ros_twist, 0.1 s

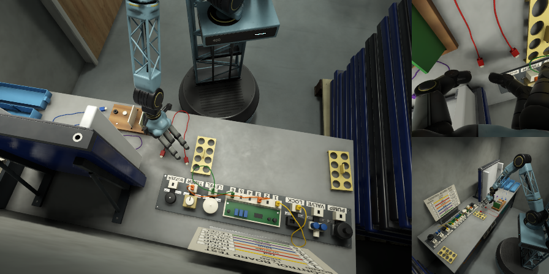R 567 -376 105, 22 -6 -97, 68 72 11, 34, tips 0 -30 158, 30 124 157, 0 27 160, -30 125 157. Base. Camera 993 -209 1140, -36 3 -93, 15 99 -3

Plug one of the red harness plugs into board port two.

twist: {linear: {x: 0.069, y: -0.020, z: -0.107}, angular: {x: -0.33, y: -0.53, z: 0.58}}
gripper: {position: 0.034}
thumb: {thumb_x: 0.000, thumb_y: 0.000, thumb_z: 0.000}
index: {index_x: 0.000, index_y: 0.000, index_z: 0.000}
middle: {middle_x: 0.000, middle_y: 0.000, middle_z: 0.000}
ring: {ring_x: 0.000, ring_y: 0.000, ring_z: 0.000}
cmd_vel: {linear: {x: 0.000, y: 0.000}, angular: {z: 0.00}}
